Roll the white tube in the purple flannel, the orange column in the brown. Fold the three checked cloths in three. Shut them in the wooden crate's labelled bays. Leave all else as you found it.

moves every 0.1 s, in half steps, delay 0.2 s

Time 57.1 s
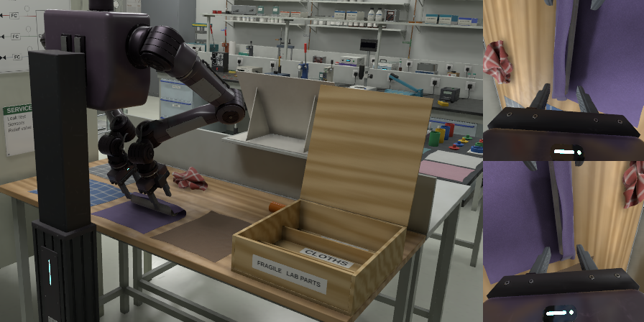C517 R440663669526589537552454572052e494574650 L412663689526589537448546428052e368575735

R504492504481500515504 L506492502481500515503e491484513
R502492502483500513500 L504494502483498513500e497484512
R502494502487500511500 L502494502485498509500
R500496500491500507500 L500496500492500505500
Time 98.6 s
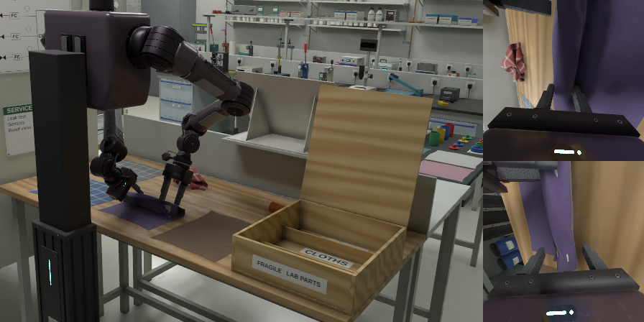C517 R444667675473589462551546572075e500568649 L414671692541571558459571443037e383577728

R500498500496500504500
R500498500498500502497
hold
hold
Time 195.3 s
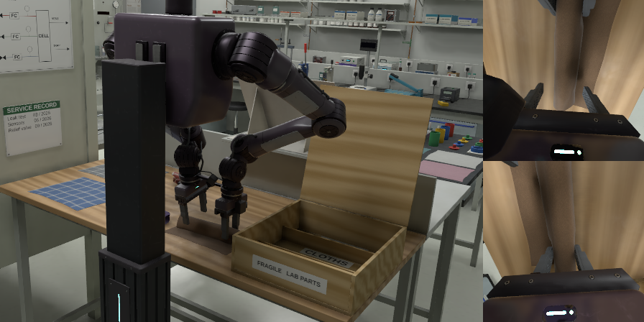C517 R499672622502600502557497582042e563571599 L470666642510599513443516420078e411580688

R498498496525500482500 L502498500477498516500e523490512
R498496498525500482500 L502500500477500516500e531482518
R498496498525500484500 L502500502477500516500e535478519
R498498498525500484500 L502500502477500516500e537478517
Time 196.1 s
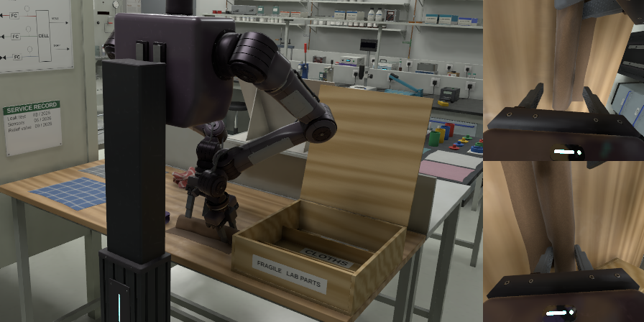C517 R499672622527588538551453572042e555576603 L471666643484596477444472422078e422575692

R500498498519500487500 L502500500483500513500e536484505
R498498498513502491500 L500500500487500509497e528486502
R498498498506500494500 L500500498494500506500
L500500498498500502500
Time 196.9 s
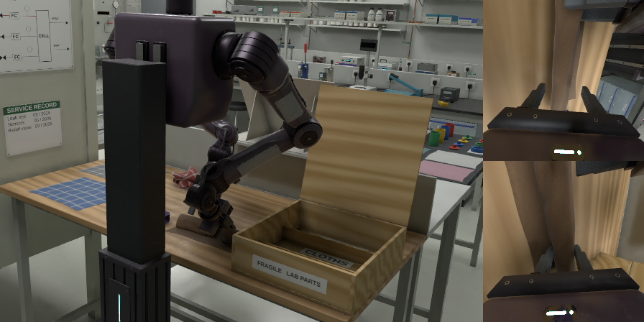C517 R499671622538575554543433561041e547580607 L471666644471587459450450429072e432571694

L498502498e508492505
L496506496e510490505
L495510492
L493516489
L493520489500500500497
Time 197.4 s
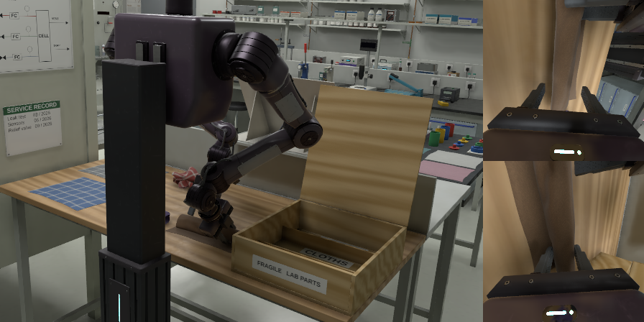C517 R499671622538575554543433561041e547580607 L471667644471587459450450430072e433569694

L493520489
L493514491500500500497
L496508494
L498502498500500498497
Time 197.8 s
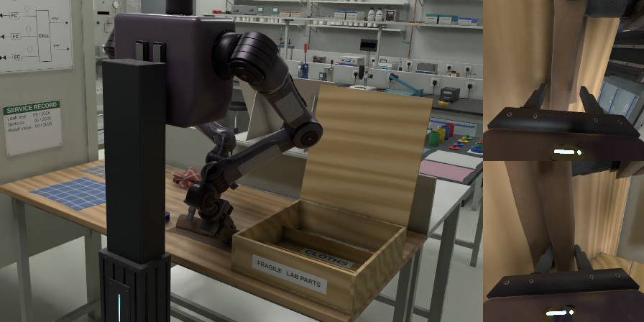C517 R499671622538575554543433561041e547580607 L470671642471586459450450430066e433572693

hold
L498500498500500500497
hold
L498500498500500500497
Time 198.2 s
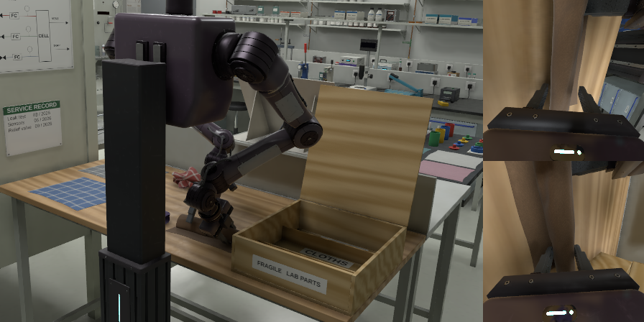C517 R499671622538575554543433561041e547580607 L470672641472587459449450430060e432572693

hold
L498500498500500500497
hold
L500498498500500500497
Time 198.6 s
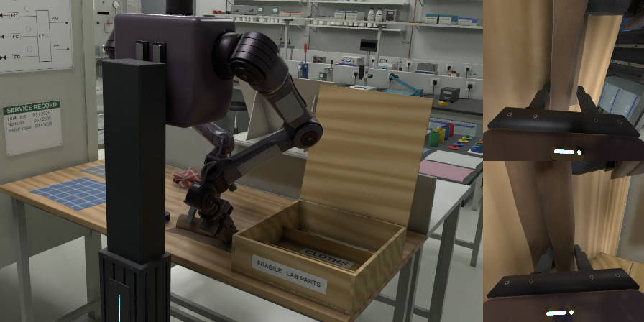C517 R499671622538575554543433561041e547580607 L469672641471587459449450430054e432572692

hold
L500498498502500500497
hold
L498498498500500500497
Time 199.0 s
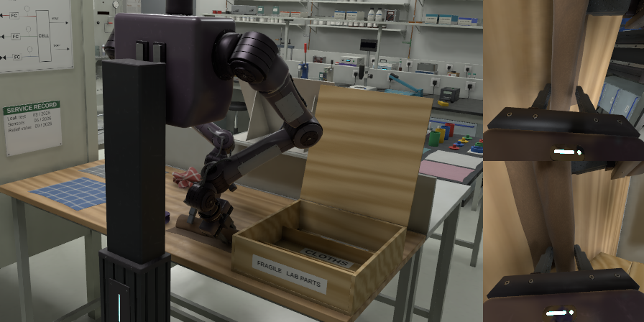C517 R499671622538575554543434561041e547580607 L469672641471587459449450430048e432572692

hold
L498500498500500500497
hold
hold
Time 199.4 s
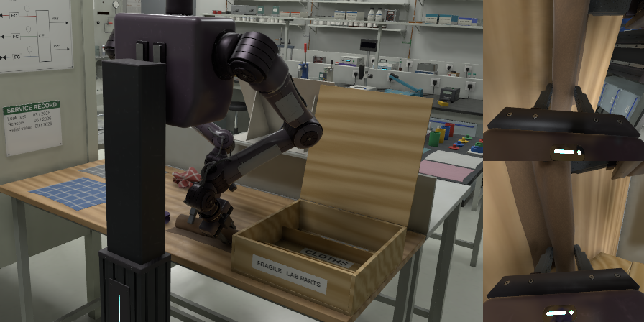C517 R499671622538575554543434561041e547580607 L469672641471587459450450429042e432572692

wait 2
R500498500502500500507
R500496498502500500516 L500498500
R498492496500502500500
R494488494498502502525
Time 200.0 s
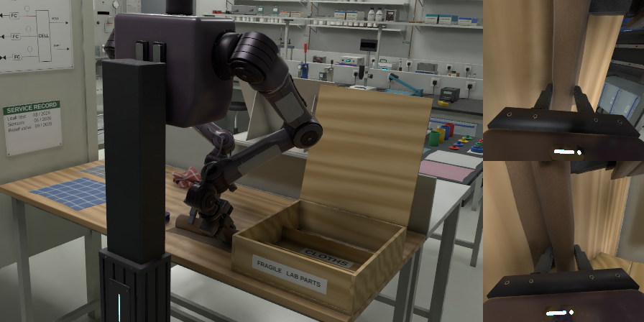C517 R499671622538575555543433561041e547580607 L469672641471587459450450429042e433572692

R491484489496500502500 L498500498
R493484485496500502512
R495488490496500504500 L498500498502500498500
R496494496494500506505 L500500498504500496500
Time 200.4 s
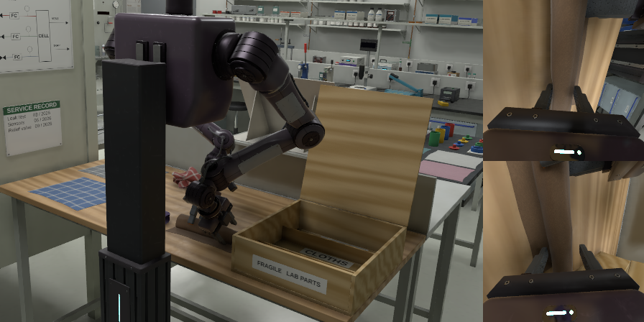C517 R498669621538576553544435562066e549581605 L469672641471587459450450429041e433572692

R496496498491500507500 L500500498511500493500
R496496496485500511505 L498500498517500489500
R496494494481500513500 L498498498521500486500
R498494494479500514500 L498500498523500484500
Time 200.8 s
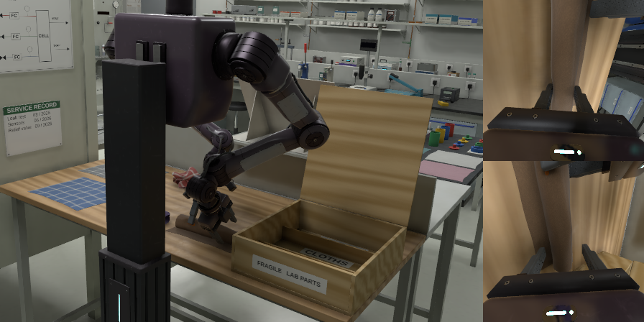C517 R497667620535580549546440565073e552580603 L470673641474589463448455427041e431572693

R498494496477500516500 L498500498523500482500
R500496502477500518500 L500498498525500482500
R500498502477500518500e516510443 L500498500525500482500
R502498502477500516503 L498500498523500484500e496498502
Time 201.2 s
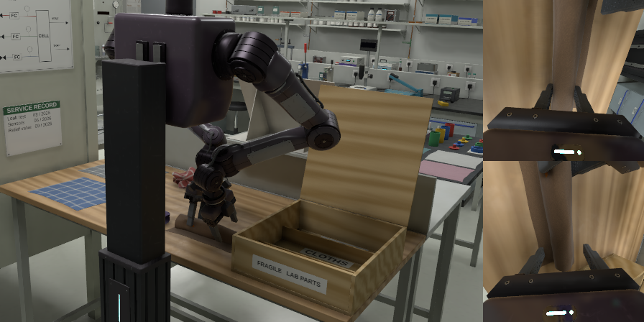C517 R497666619525590535552457574078e559578593 L469672641485597479444474422041e427571694

R502498502477500516500 L498498498523500484500
R502498502477500516500 L498498498525500482500
R502498502477500516500e495510492 L498498498525498482500
R502498502477500516500 L498498498525500482500
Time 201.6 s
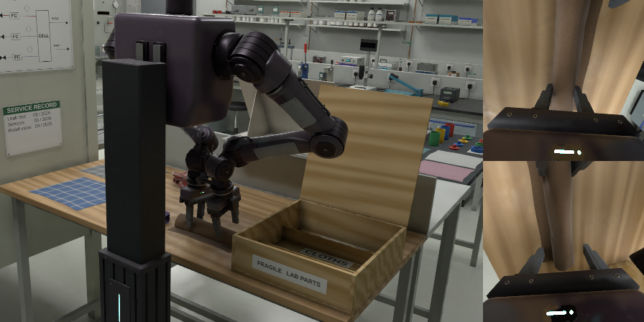C517 R497666620512598518556478580078e561581583 L469672641498600497442497419041e425571694

R502500500475500516500 L500496498523500482500
R502498502475500516500e502488528 L498496498523500482500
R500500502477500516500e505480536 L498498498525500484500
R500500502477500516500e507476539 L498498498525500484500
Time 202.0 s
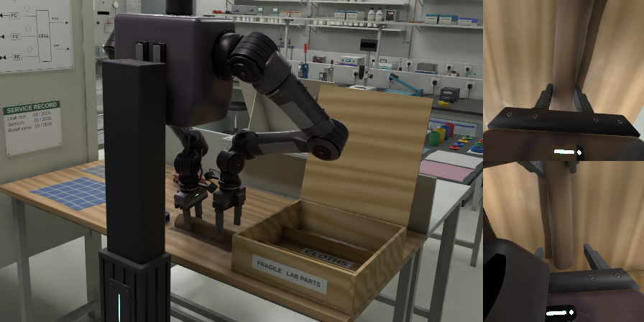C517 R498666620499600499558501582081e561582582 L469672641512598516443520420041e425574693

R502500502477500516500e505478538 L498498498523500482500
R502500504477500516497e503478538 L498496498525500482500
R502500502477500516500e499480538 L498496498525500482500
R500500502477500516500e495482538 L498496496523500484500
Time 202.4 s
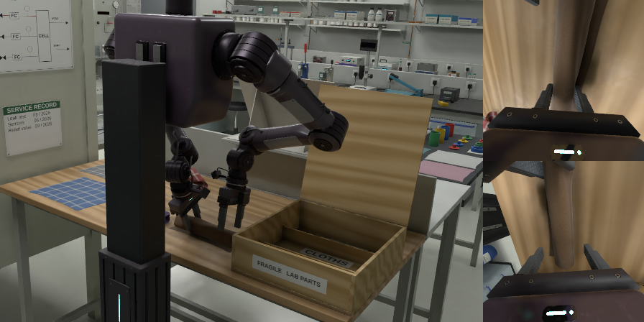C517 R498666621487597481556523580081e562577590 L469672641525591534447542426041e432575691

R500500500479500514497e495482536 L500496498521500486500
R500500500483502513500e495482534 L498498498517500487500
R500500500487500509500 L498498498513498491500
R500500500494500506500e495490520 L498498498508498495500
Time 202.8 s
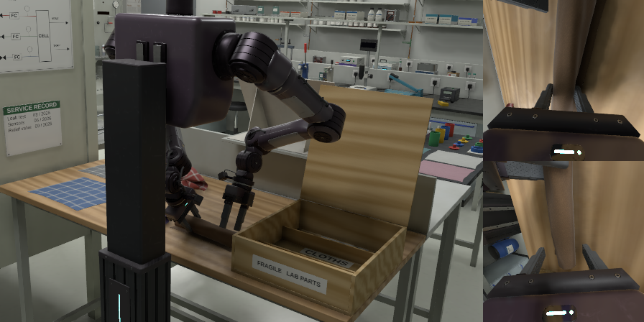C517 R499666622475590465552543574075e561573598 L469671640535580549454560435041e440578685

R498500500498500502500 L498498498504500496500
hold
R500500498500500500497
hold
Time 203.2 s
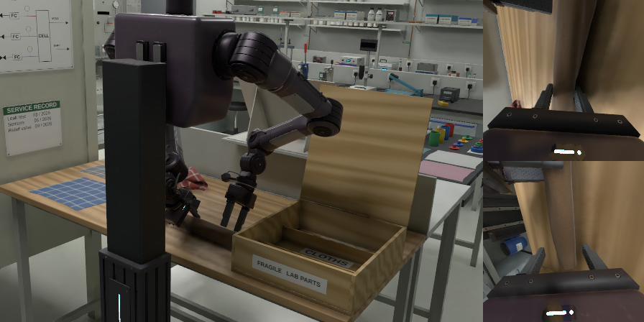C517 R499666622471587459550550571075e561571602 L469671640539574555457567439041e442580682

hold
R498498498
hold
hold
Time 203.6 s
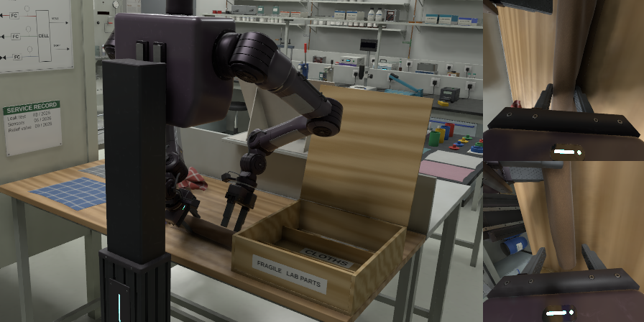C517 R499666622471586459550550571072e561571602 L469671640539574555457567439041e442580682

hold
R498502498
R496506496500500500497e497496510
R495512492
R493518491
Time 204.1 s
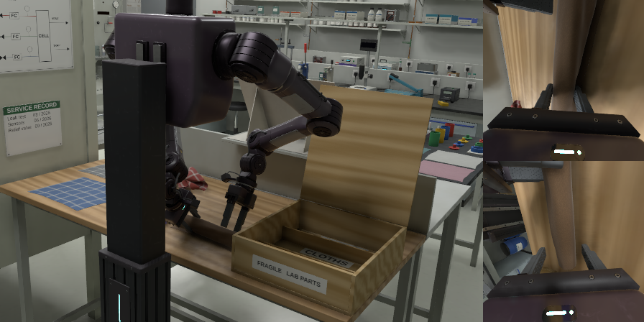C517 R499667622471586459550550571072e561571602 L469671640539574555457567439041e442580682

R493520489500500500497
R493518489500500498497
R495514492
R494508494500500500497
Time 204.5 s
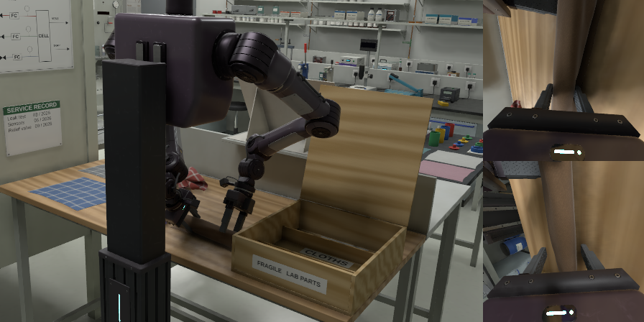C517 R497671620471586459550550570066e560572603 L469671640539574555457567439041e442580682

hold
R496502496500500500497
hold
R498500498500500500497
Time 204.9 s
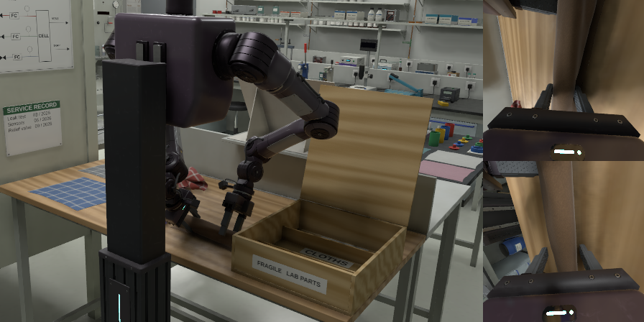C517 R497672620471587459550550571059e559573603 L469671640539574555457567439041e442580682

hold
R498498498500500502497
hold
R498498498500500500497
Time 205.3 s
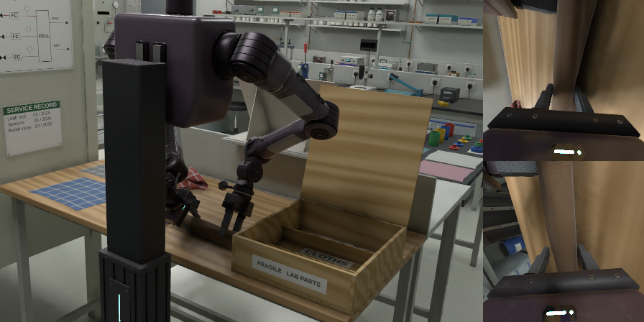C517 R497672619471587459550550571053e559573603 L469671640539574555457567439041e442580682

hold
R498500498500500500497
hold
R498498498500500500497
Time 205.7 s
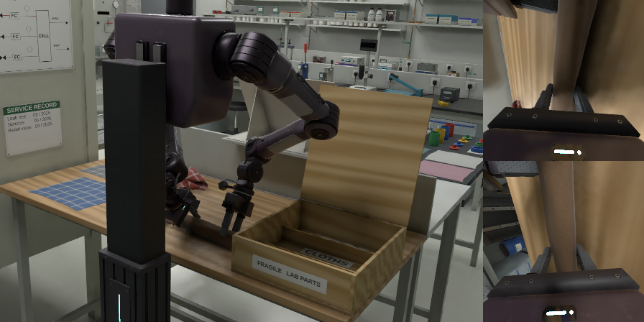C517 R497672619471587459550550571047e559573602 L469671640539574555457567440041e442580682

hold
R500498500500500500497
hold
R498500498500500500497
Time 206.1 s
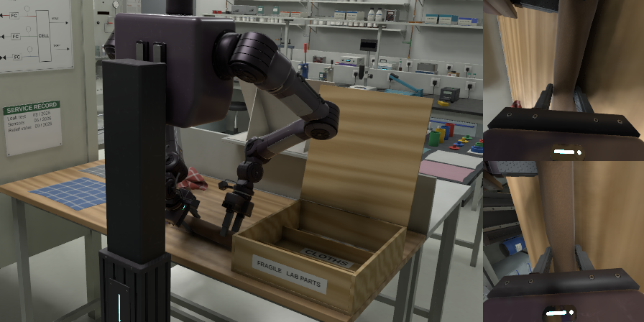C517 R497672619471587459550550571043e559573602 L469671640539574555457567440041e442580682

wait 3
L498498500500500500508
L498496500500500500517
R500500500 L496492496498500500500
L495488492498498502527
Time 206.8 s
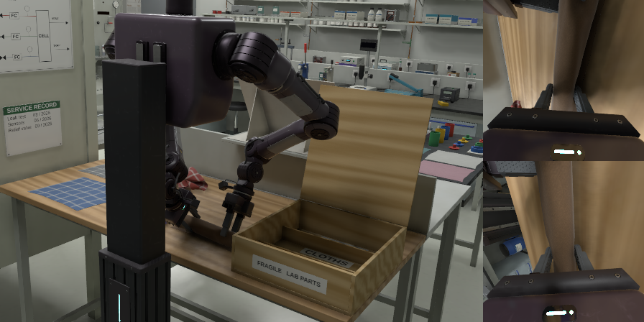C517 R497672619471587459550550570043e559573602 L469671640539574554457567440041e442580682

L493484489498498502500
L489482487496500502500
R498498498502500498500 L493486491496500502500
R498498498506500494500 L498492496496500504500
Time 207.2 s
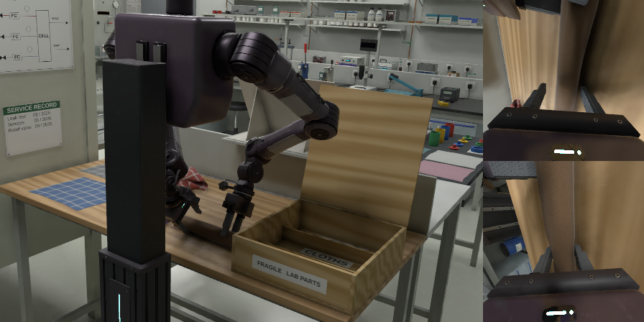C517 R497673620471586459550550570043e559573602 L468669639538576553456565438068e439580683

R498498498513500491500 L498490498492500505500
R498498498517500489500 L498486498487500509497
R498498498521500486500 L500482502485500511500
R498498498523500484500 L502478504483500511500
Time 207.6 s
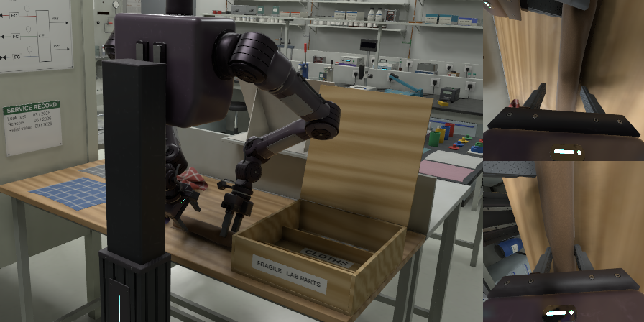C517 R497673619474590464552545573043e560573601 L467666638536579550454561435068e436579686

R498498496523500482500 L506476506483500511500
R496498496525500482500 L507476509483500513497
R498500498525500484500 L511476513483500513500
R498500498523500484500e502500498 L515476515483500511497
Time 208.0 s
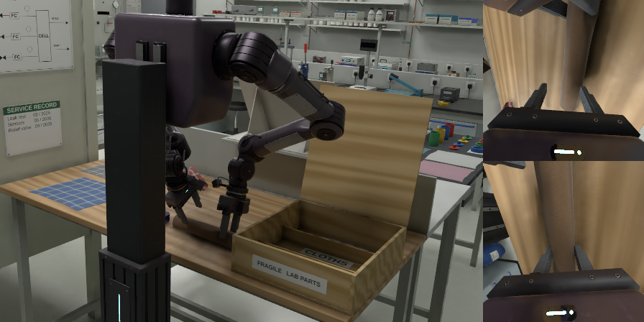C517 R497672619486597479556525579043e562572598 L468662639528588539450548428065e424577691

R498498498521500486500 L517480519485500509500e415534452
R498498498519500487500 L516484521487502507500e440538441
R500500496517500487500 L518486521489500507497e451546426
R500500498515500489500 L516490521491498507500e470552416
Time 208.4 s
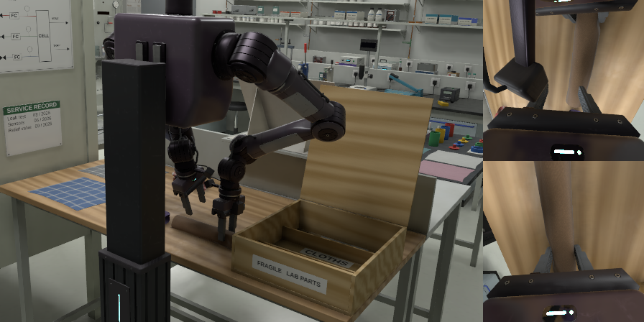C517 R496672619498600497558504581042e563572597 L471657643520594527445533423059e401583683

R498500498515500491500 L519490519492500505500e491552407
R498500496515500491500 L523488520494500504500e499556380
R500500498513500489500 L520488522494500506500e506556342
R498500496515500489500 L514490527491498507500e528544314
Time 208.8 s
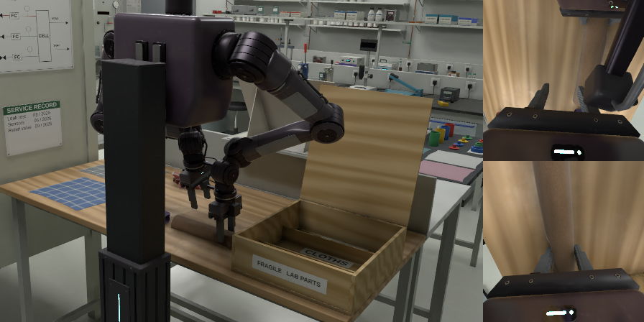C517 R496672619506599509558489581042e562574596 L475655647515597519443524421056e394593665

R498500496517500489500 L512492529491498509500e560526320
R500500498513500491500 L507496519493498508500e549508387
L503498508498498504500e506498470
Le477496514
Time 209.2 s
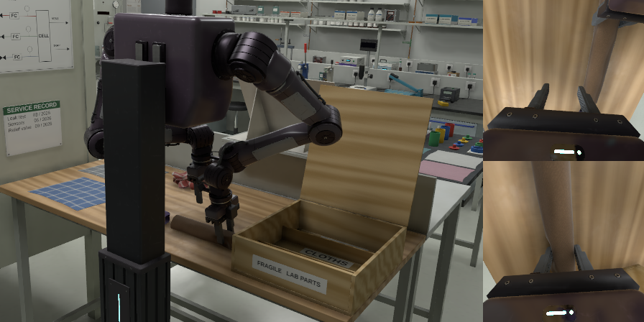C517 R496672618514597520556475579042e560576597 L478653653509599511442515420056e400603627

Le468494522
R498500500 Le469492518
Le473492516
Le471492516
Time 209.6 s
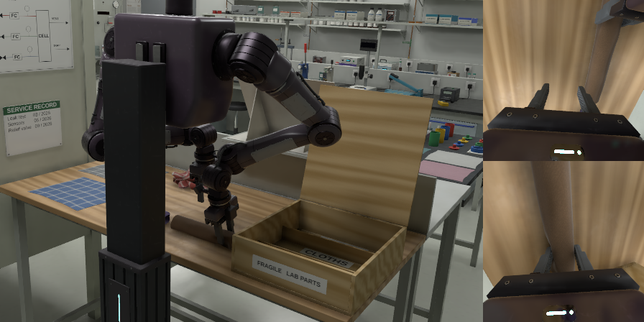C517 R496672618516596522556473578042e559576597 L479653654507599510443512419056e398602625

Le475492512
R498500498502500498500 L504496506498500500497e496498494
R498500498511500493500 L514492521494500504500e545508457
R498500498517500489500 L522490530489500509500e583514442
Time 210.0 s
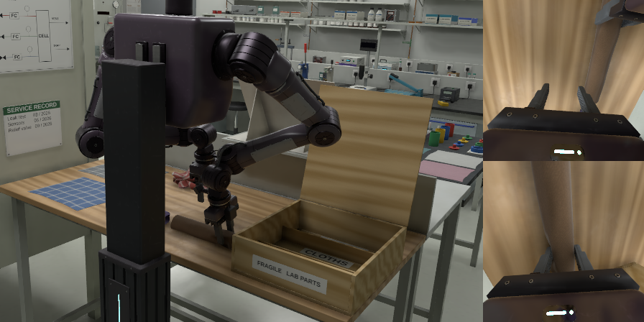C517 R496672618516596522556473578042e559576597 L479653654507599510443512419056e392600627

R500502498517500489500 L522492528489500509497e585510458
R500502498513500491500 L518492521491500507500e568506479
R498500500509500493500 L511494515494500504500
R498500500506500496500 L503496508498500502500
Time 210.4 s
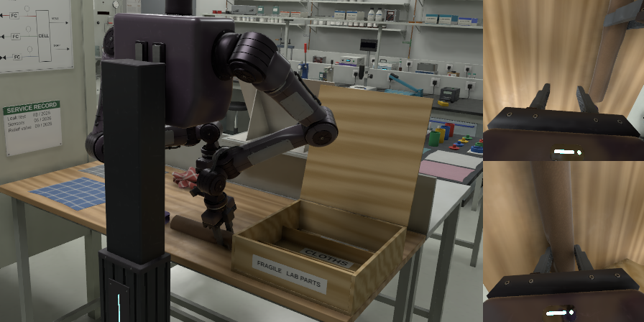C517 R496672618522592532554461575042e557577600 L483651660503600503442504419052e406602617

R498500498502500498500
hold
L498498500500500500500
hold
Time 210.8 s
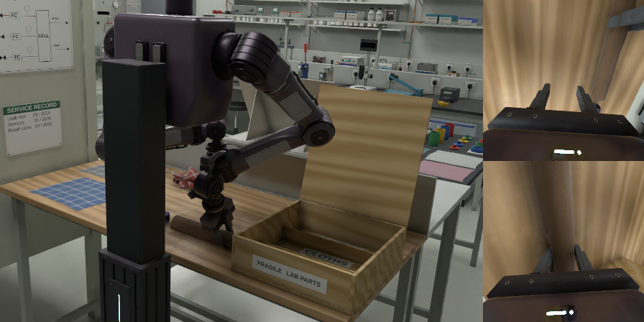C517 R496672618525590536552456573042e555578602 L484651662500600500442500419052e412603616

hold
hold
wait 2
R498500500500500500506
hold
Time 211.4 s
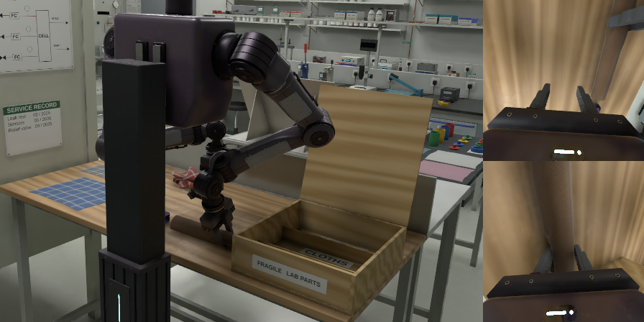C517 R496672618525590535552456573042e555578601 L484650662500600500442500419052e412603616

hold
hold
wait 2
R498496498500500500507
R498492496
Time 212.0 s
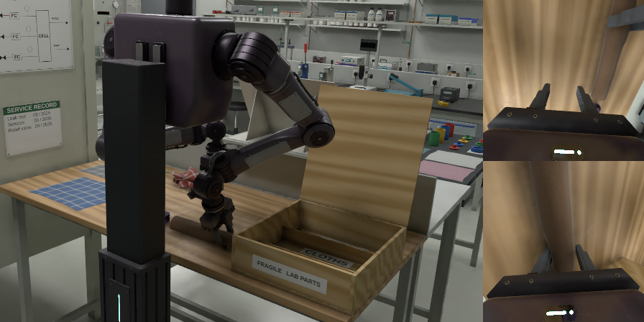C517 R496673618525590535552456573048e555578601 L484650662500600500442500419052e412603616

R496486494498500502506
R491476489496500504500
R491466489492500505504
R496462496489500507500
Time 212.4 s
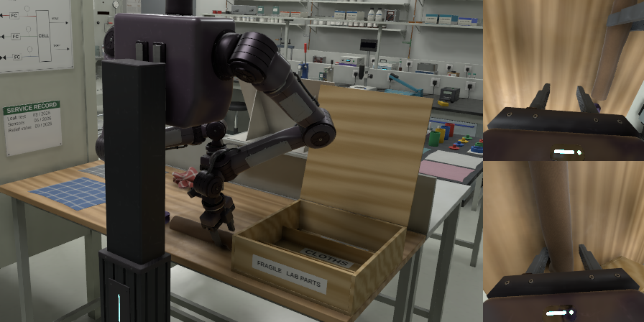C517 R496671618525590535552457574061e556578599 L484650662500600500442500419052e412603616

R505462508485500511497e516516423
R514464525481500515500e500524424
R525466536479500514500e490522451
R529466538477500516500e501496512
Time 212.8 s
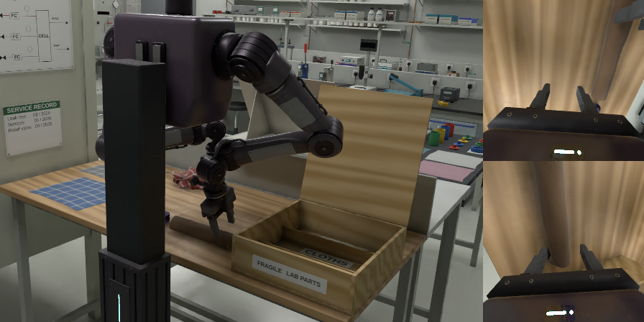C517 R495663617519595527555467577065e560582584 L484650662500600500442500419052e412603616

R527466538477500516497e524458560 L498500500
R524468534479500512500e529446568
R518472527481500511497e522452552
R509482515487500507500e514468531
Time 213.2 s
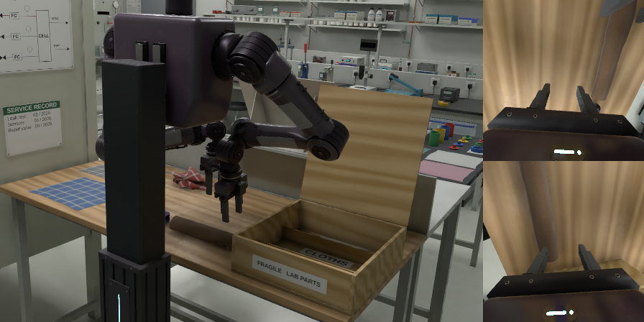C517 R501656625506599510557488581059e562580584 L484650662500600500442500419052e412603616

R504488506494500504497e507480517
Re503490508
hold
hold
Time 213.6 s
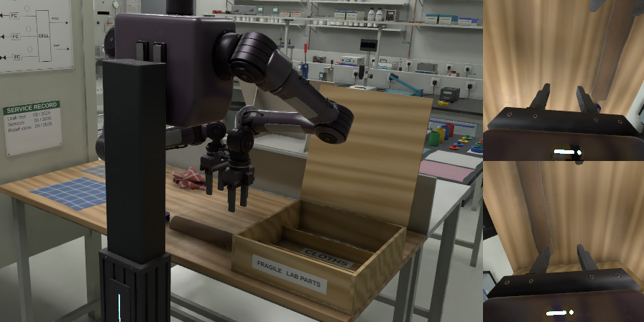C517 R504651629500600500558500582053e565572592 L484650662500600500442500419052e411603616

hold
hold
hold
B499503500
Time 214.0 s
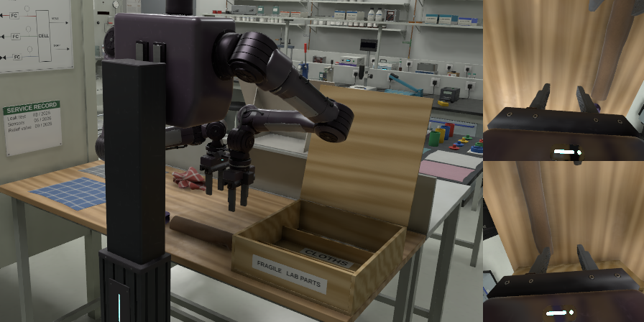C517 R504651629500600500558500582053e565572592 L484650662500600500442500419052e411603616

B498509500
R496498500 B496516500
B495523500
B493530500
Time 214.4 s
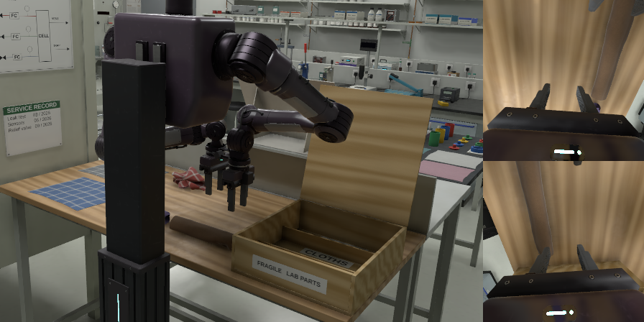C517 R503651630500600500558500582053e564572593 L484650662500600500442500419052e410603617

B491537500
B490543500
B489548500
B487552500
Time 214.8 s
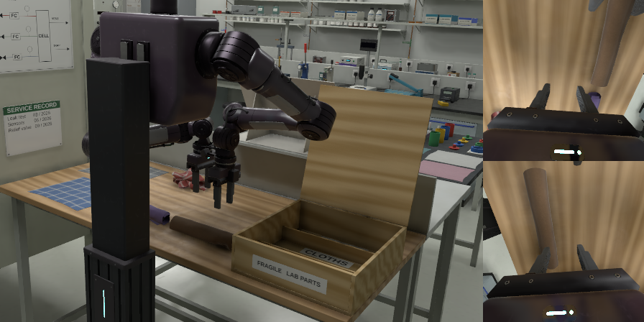C517 R490651635500600500558500582053e551572598 L471650668500600500442500419052e398602621

B486556500
B486559500
B485562500
B485564499
